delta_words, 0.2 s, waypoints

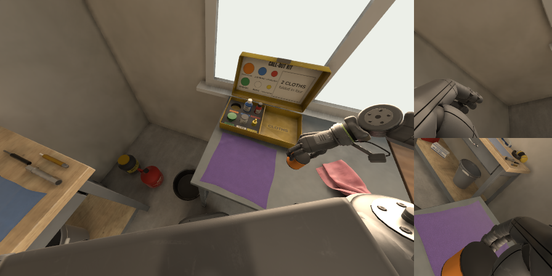R 320 431 209, 0 100 0, -100 0 2, 47, tips 13 9 104, 20 69 106, 5 69 105, -9 35 49, -18 34 44. L -408 31 267, 0 100 0, 15 0 -99, 81, tips 13 10 103, 18 -89 104, 3 -90 105, -11 -90 102, -24 -88 86. Base. Head -9 56. Camera 596, 0 83 56, 100 0 0

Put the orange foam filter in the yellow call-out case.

R left 6 away 13 cw 3 close 15t500506500i500497500m500497499r500500500l501499501 L left 1 tipaway 0
